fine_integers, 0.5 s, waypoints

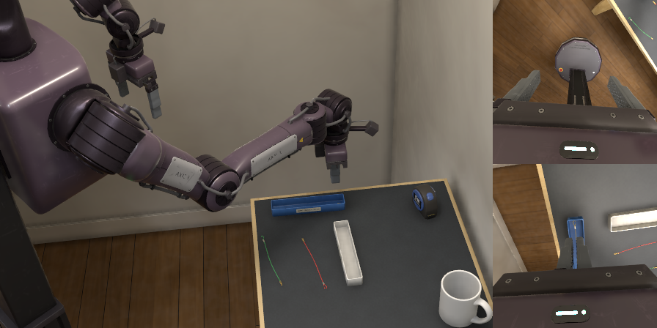R 622 -217 900, 0 0 -100, -66 -75 0, 6. L 307 61 1172, 0 0 -100, 0 -100 0, 110. Camera -349 -1135 2134, 46 59 -66, 73 -67 -10
62200,-21655,89978,-29419,11013,-16,557,30681,6138,117229,-31403,1,31,11000

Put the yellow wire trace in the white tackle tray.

61314,-20961,81365,-29503,10805,16,778,30679,6129,117229,-31404,1,16,11000
